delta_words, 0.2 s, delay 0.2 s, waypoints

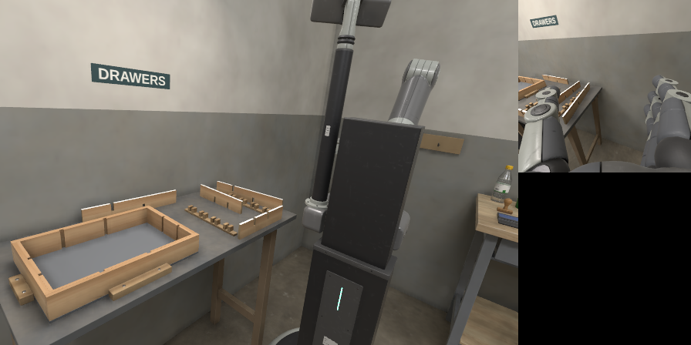R 389 198 1310, -95 7 30, 31 9 95, 152, tips 0 -92 176, 30 90 178, 0 90 178, -30 90 178. Base. Camera 499, 3 27 96, 99 -10 0

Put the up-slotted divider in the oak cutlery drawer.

R right 0 tipaway 0i500500500m500500500r500500500 B385497536
